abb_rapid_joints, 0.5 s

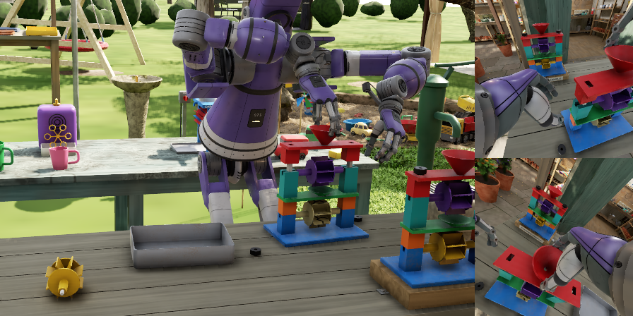R joints 147 27 -106 108 76 -68 86, 536 2 299, -1 10 -99, 100 5 0, 79, tips 15 0 125, 24 96 127, 7 92 125, -10 40 59. L joints 134 70 -113 123 64 -38 79, 513 169 212, 3 -50 -87, -100 -5 0, 43, tips 15 -18 124, 24 -76 125, 6 -76 125, -10 -40 66. Torso joints 381. Base. Camera 2098 -792 665, -91 32 -25, 32 95 4
T_ROB_R: MoveAbsJ [147.1,26.8,-105.7,107.9,75.6,-67.7,85.5], vmax, fine, tool0;
T_ROB_R: g_MoveTo 78.7;
T_ROB_R: Set_thumb [15.4,0.5,124.9];
T_ROB_R: Set_index [23.5,96.5,126.6];
T_ROB_R: Set_middle [6.5,91.9,124.9];
T_ROB_R: Set_ring [-9.7,40.4,58.5];
T_ROB_L: MoveAbsJ [134.3,70.4,-112.6,122.9,64.1,-38.2,78.7], vmax, fine, tool0;
T_ROB_L: g_MoveTo 43.1;
T_ROB_L: Set_thumb [15.0,-17.9,124.0];
T_ROB_L: Set_index [23.6,-75.8,124.9];
T_ROB_L: Set_middle [6.3,-76.2,124.7];
T_ROB_L: Set_ring [-9.8,-39.8,65.7];
Set_torso [381.5];
Set_base [0.0,0.0,0.0];

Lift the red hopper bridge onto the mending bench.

T_ROB_R: MoveAbsJ [151.3,26.9,-101.8,101.1,83.7,-71.0,76.4], vmax, fine, tool0;
T_ROB_R: g_MoveTo 63.8;
T_ROB_R: Set_thumb [16.0,20.8,125.8];
T_ROB_R: Set_index [23.3,91.1,127.6];
T_ROB_R: Set_middle [6.4,79.6,123.5];
T_ROB_R: Set_ring [-9.8,41.3,57.3];
T_ROB_L: g_MoveTo 43.2;
T_ROB_L: Set_thumb [15.1,-17.7,124.0];
T_ROB_L: Set_index [23.6,-75.9,124.9];
T_ROB_L: Set_middle [6.2,-76.2,124.7];
T_ROB_L: Set_ring [-9.6,-40.6,65.2];
